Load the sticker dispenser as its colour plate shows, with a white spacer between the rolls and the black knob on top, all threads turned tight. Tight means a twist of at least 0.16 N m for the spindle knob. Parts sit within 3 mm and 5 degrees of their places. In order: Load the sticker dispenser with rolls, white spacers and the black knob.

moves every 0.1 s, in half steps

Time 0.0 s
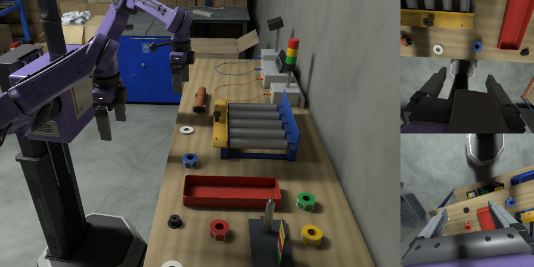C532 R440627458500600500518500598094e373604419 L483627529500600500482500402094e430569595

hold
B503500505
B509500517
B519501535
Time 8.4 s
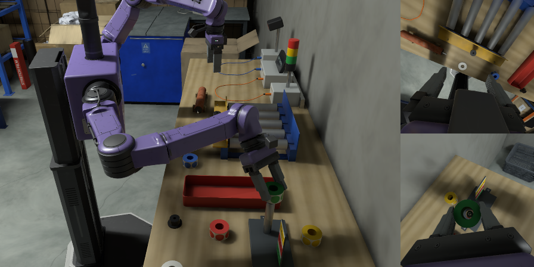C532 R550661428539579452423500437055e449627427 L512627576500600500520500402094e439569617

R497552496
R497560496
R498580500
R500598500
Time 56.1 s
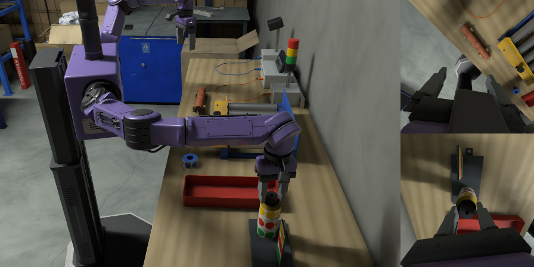C532 R548665430500600500404500471044e464614437 L483627639500600500553500415094e407586673

R500498500500328498500e501516496
R500500500500328498500
R500500500500326498500
R500500500500326498500
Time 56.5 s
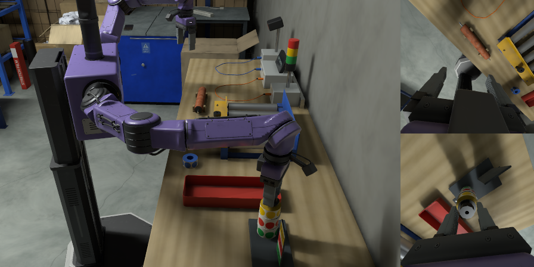C532 R548665430500600500463500407044e464616436 L483627639500600500553500415094e407586673

R500500500500326498500e499518496
R500500500500330500500
R500500500500368500500
R500500498500418500460
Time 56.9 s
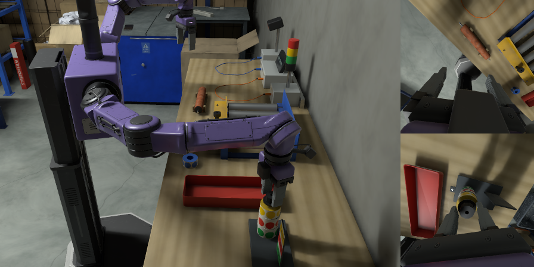C532 R548665430500600500543500410043e464618436 L483627639500600500553500415094e407586673

R500500500500462500460
R500500498500486500469
R500500498500496500500
R500500498500502500500
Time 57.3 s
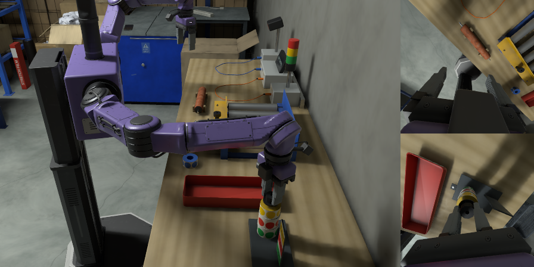C532 R548665430500600501552500415031e465619436 L483628639500600500553500415094e407586673

R500500500500542500500
R500500500500590500500
R500500500500634500500
R500500500500658500500e500492500
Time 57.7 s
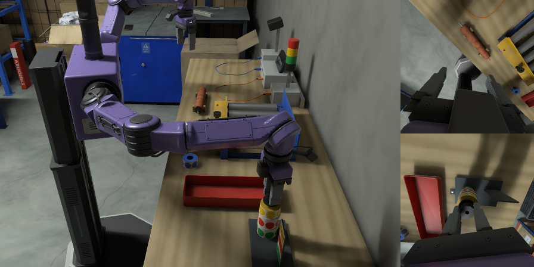C532 R548665430500600500512500401031e464618436 L483627639500600500553500415094e407586673

R500500498500668500500
R500500498500672502500
R500500498500674502500
R500500498500674502500e501490504
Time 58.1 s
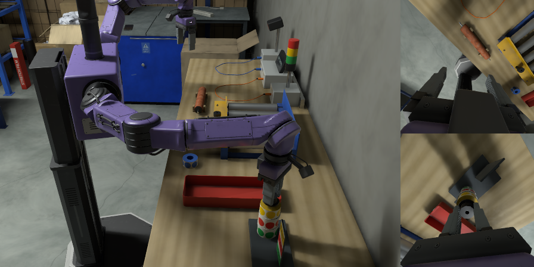C532 R548665430500600500430500428031e464616436 L483628639500600500553500415094e407586673

R500500500500674502500
R500500500502674502500
R500500500502672500500
R500500500502672500500e502490502
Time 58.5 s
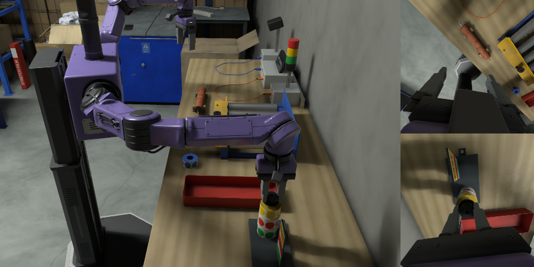C532 R548665430500600500400500510031e464615437 L483627639500600500553500415094e407586673

R500500500502672500500
R500500500502674500500
R500500500502674500500
R500500500502674500500
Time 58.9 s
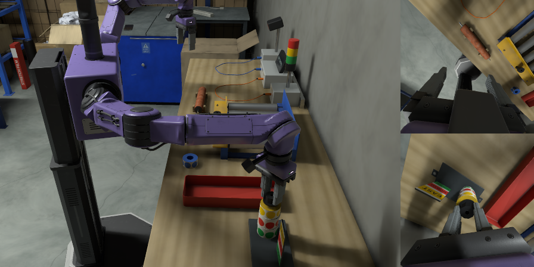C532 R548665430500600500446500584031e464613437 L483627639500600500553500415094e407586673

R500500500502672500500e501486504
R500500500502672500500
R500500498502674500500
R500500498502674500500e501484506
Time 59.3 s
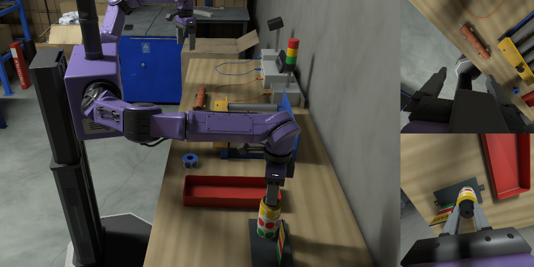C532 R548665430500600500531501595031e464610438 L483627639500600500553500415094e407586673

R500500498502674500500
R500500498502672500500
R500500498502672500500e501480508
R500500500502672498500
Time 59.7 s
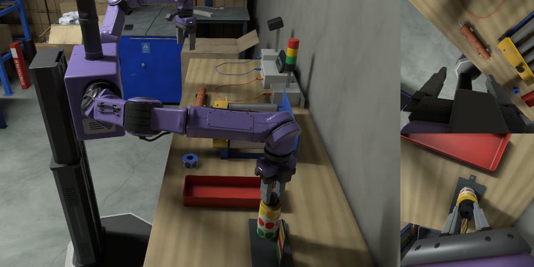C532 R548665430499600500594501535031e465607440 L483628639500600500553500415094e407586673

R500500500500674498500
R500500500500674498500e502476510
R500500498500674500500
R500500500500670500500e506464525
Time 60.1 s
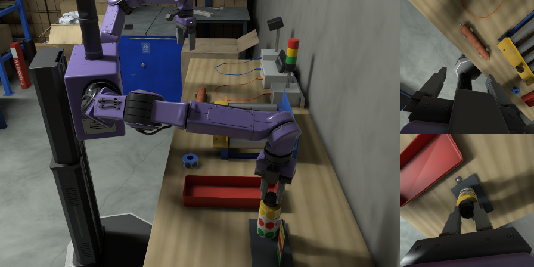C532 R548665430500600500585500448031e465603441 L483627639500600500553500415094e407586673

R500500498500632500500
R500500498500584498500
hold
hold
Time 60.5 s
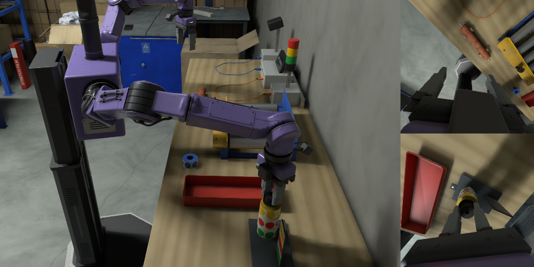C532 R548665430500600500553500415031e466599444 L483628639500600500553500415094e407586673

hold
hold
R500500498500500500513
hold
